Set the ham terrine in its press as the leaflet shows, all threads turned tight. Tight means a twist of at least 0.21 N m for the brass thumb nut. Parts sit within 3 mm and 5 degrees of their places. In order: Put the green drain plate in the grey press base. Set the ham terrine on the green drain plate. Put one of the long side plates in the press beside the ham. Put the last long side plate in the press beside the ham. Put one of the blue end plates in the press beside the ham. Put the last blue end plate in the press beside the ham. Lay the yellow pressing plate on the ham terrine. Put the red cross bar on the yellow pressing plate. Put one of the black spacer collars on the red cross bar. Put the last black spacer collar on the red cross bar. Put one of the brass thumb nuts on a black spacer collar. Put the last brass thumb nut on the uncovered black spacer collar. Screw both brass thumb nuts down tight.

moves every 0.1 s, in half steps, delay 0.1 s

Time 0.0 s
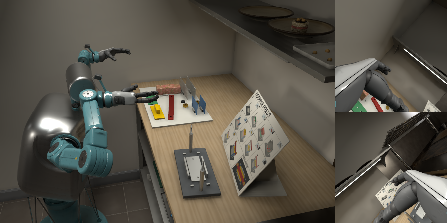C530 R477634525568504573573498432096t515488623i521606624m504606625e441658442 L432646664583503445445512417096t515512623i521394624m504394625e372721680

hold
Lm500502500
Li498500500m500519499
Li496500500m500544485
Li495500500m501554462
Lm502540457
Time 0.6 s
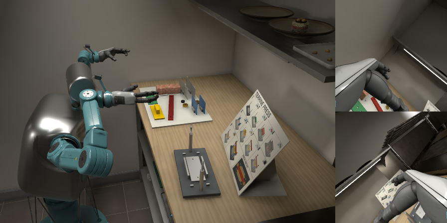C530 R477634525568504573573498432096t515488623i521606624m504606625e441658442 L432646664583503445445512417080t515512623i517394624m505440608e372721680

Li498500500m502516470
Lm501504488
Lm500501494
Lm500500495
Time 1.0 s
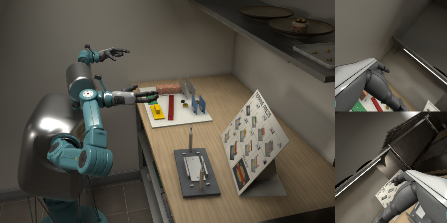C530 R477634525568504573573498432096t515488623i521606624m504606625e441658442 L432646664583503445445512417072t515512623i516395624m506456578e372721680

hold
Ri501500500
Ri502500500m501500500
Rm502500500
Rm502500500
hold
Ri501500500
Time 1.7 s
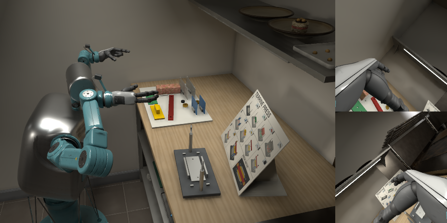C530 R477634525568504573573498432096t515488623i524605624m506606625e441658443 L432646664583503445445512417072t515512623i516394624m506456574e372721680

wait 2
R498496499 L498496499
R496486499e507496505 L496486499e504488501
R496472501e507488509 L496474501e504476499
R496460501501500498500e504478508 L496462501501500498500e501464498
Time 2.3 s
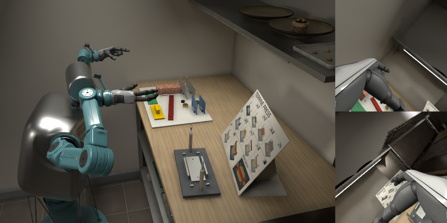C530 R476630525568504573574498432096t515488623i524605624m506606625e442656444 L432643664583502445445512417072t515512623i515394624m506456574e373718681

R496452499e500472506 L496454501e497456501
R498448499e497468508 L498448499e496446505
R498452499e495468507 L500452500e495450502
R500456500e494466504 L500454500e494454500
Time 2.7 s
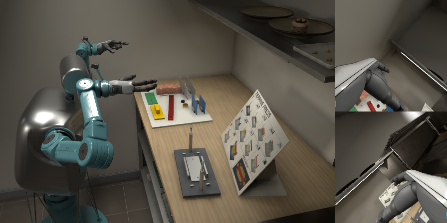C530 R475620525568504573574497432096t515488623i524605624m506606625e442650445 L431633664583502445445512418072t515512623i515394624m506456574e372708681

R500456500e491466501 L500456500e492456497
R500458500e491464501 L500458500e492458497
R502454501e490464503 L500456500e494454500
R502458501e490466503 L500458500e494458500
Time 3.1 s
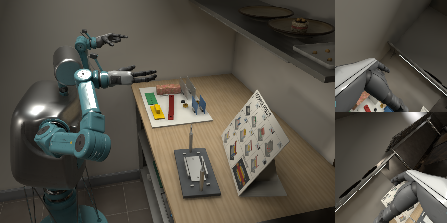C530 R475610525568504573574497432096t515488623i524605624m506606625e440642445 L431623664583502445445512418072t515512623i515394624m506456574e370698681

R500464500e491470501 L502462501e494462498
R500464500e491470501 L502462501e494462498
R500462500e493468502 L501462498e496460499
R502460501e494468504 L502460501e496460499
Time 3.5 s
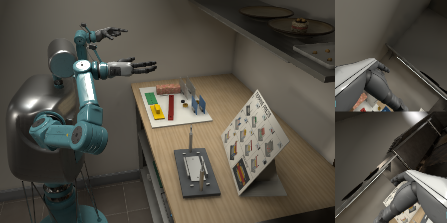C530 R475602525568504573574497432096t515488623i524605624m506606625e438635446 L431615664583502445445512418072t515512623i515394624m506456574e369689681

R502460501e493468502 L502460501e496460499
R503462499e495470502 L502462501e496460499
R504466499e495472502 L502464501e499462497
R504468499e495474502 L504468501e499466496
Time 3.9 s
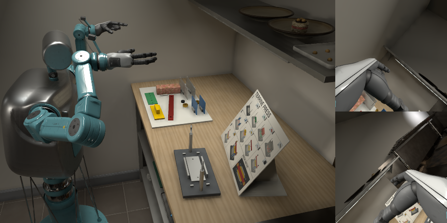C530 R476593525568504573574497432096t515488623i524605624m506606625e437629446 L431606664583502445445512417072t515512623i516394624m506456574e369681680

R504478501499500502500e496478501 L504478499499500502500e503476492
R502490501e501490503 L503490499e505488493
R502498501 Le506496496
hold
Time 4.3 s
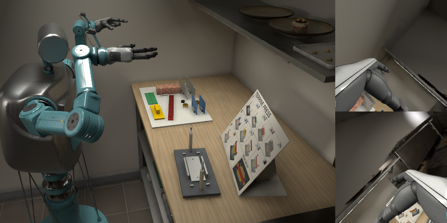C530 R476591525568505573574498432096t515488623i524605624m506606625e436626446 L432604664583502445445511417072t515512623i515394624m506456574e369678679

L502498501
R498498499
hold
R500500500
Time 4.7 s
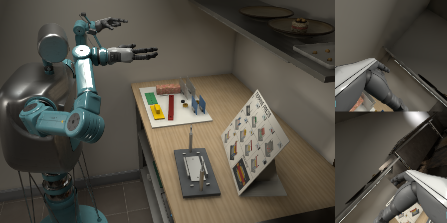C530 R477591525568504573574498432096t515488623i524605624m506606625e437626446 L432603664583503445445512417072t515512623i515394624m506456574e369678679

R501504503501498503500
R499510508504492506500
R498516512507488511500
R498524516509484516500
R496528522512480519500
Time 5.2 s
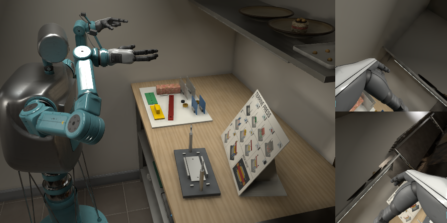C530 R476594527563506578578504437096t515488623i524605624m506606625e437629446 L432603664583503445445512417072t515512623i516394624m506456574e369678679

R490534526515474523500
R485538531519470528500
R480540531522468534500
R473538533527466537500e495528490
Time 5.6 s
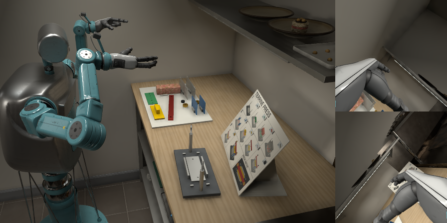C530 R473601534545505589585527455096t515488623i524605624m506606625e437635445 L432603664583503445445512417072t515512623i515394624m506456574e369678679

R465534532532464541500e494536483
R456528529536460547500e493542485
R448522526542460554500e491544484
R444510520547460558500e487546483
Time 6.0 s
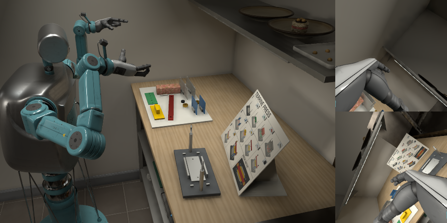C530 R464607541519492598578561489096t515488623i524605624m506606625e436643442 L432603664583503445445512417072t515512623i516394624m506456574e369678679

R440498512550460561500e483546481
R441484500553460566500e481546482
R445472488557460572500e478548484
R451458476559462577500e476550483
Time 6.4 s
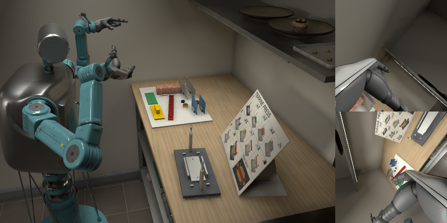C530 R451605542503460592539585536096t515488623i524605624m506606625e432653438 L432603664583502445445512417072t515512623i515394624m506456574e369678679

R463448461562464582500e471546481
R479440448563466585500e467544479
R497438433566468588500e464542481
R515440423566468592500e464540483
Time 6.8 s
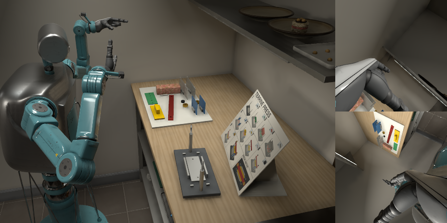C530 R445592532518428567476563574096t515488623i524605624m506606625e425662433 L432603664583502445445512417072t515512623i516394624m506456574e369678679

R533450414566470594500e460538481
R551462408566472594500e457534482
R565478404566474594500e457530482
R575496404565476596500
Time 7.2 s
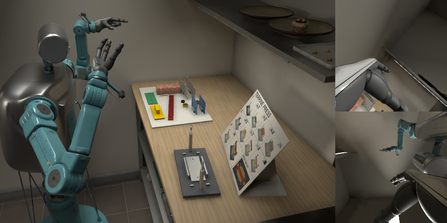C530 R455583512559430539439492578096t515488623i524605624m506606625e416669429 L432603664583502445445512417072t515512623i516394624m506456574e369678679

R582518409562478597500
R582538415561480597500
R579558422559484594500e457510484
R573576435558486593500e460510488
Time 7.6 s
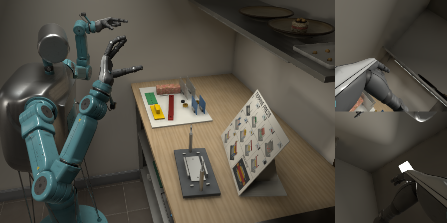C530 R473589492592471528461422549096t515488623i524605624m506606625e406671425 L432603664583502445445512417072t515512623i516394624m506456574e369678679

R562590446554486592500e462504488
R547598458550488591500e462500486
R533604467545490587500
R518606479543492582500
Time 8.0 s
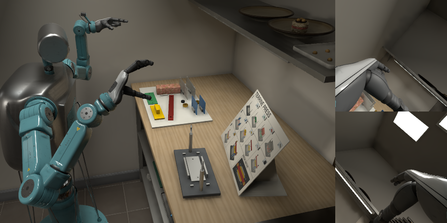C530 R485611482591523536520403512096t515488623i524605624m506606625e398671422 L432603664583502445445512417072t515512623i515394624m506456574e369678679

R503602486540494578500
R492594493537494575500e472490488
R482586498532494569500e474486489
R473576503530494564500e477488492
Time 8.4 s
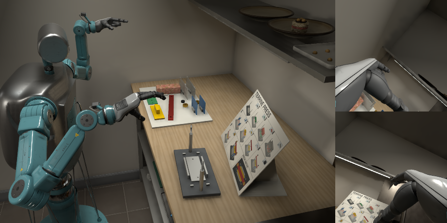C530 R484633480565555552569429489096t515488623i524605624m506606625e392670420 L432603664583503445445512417072t515512623i515394624m506456574e369678679

R470566506527494559500e481490493
R468556507523494553500e485490495
R466548507519494547500e487490495
R466540507517496542500e487490495
